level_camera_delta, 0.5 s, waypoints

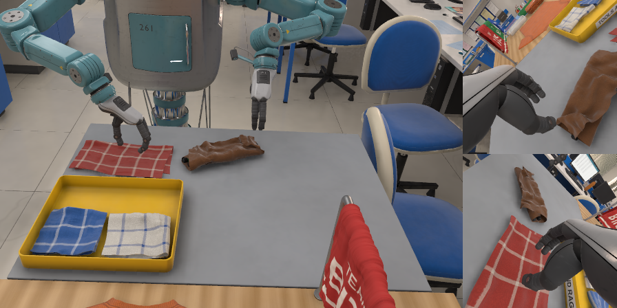R -238 634 962, -1 100 -5, 94 -1 -34, 52, tips 15 13 124, 21 80 125, 4 80 125. L 95 572 1008, 0 100 -3, 1 3 100, 40, tips 15 -19 124, 21 -74 126, 4 -74 126. Base. Camera 685, 3 56 83, 100 -5 0

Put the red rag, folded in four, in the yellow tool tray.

R477513500505469498501t500500500i500500500m500500500 L500500500500500500499t500501500i500500499m500500500 B500500500
